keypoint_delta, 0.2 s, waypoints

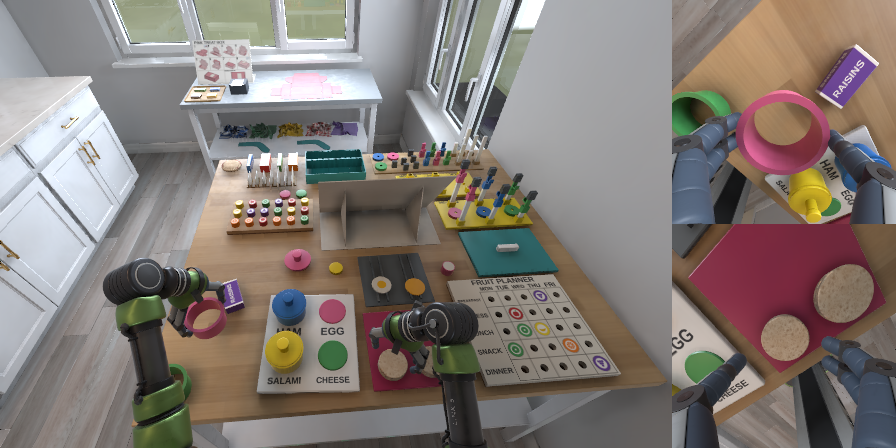R 142 747 304, 0 100 0, 88 0 -48, 83, tips 0 -51 146, 12 49 147, -12 49 147. L -327 707 387, 0 100 1, 62 -1 79, 87, tips 0 53 145, 12 -51 147, -12 -51 146. Base. Camera 1691, 0 71 70, 100 0 0

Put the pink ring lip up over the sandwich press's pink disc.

R500500500496500502504500498t500500500i500500500m500500500 L559483513495500488507501515t500497500i500501500m500505500 B500500500
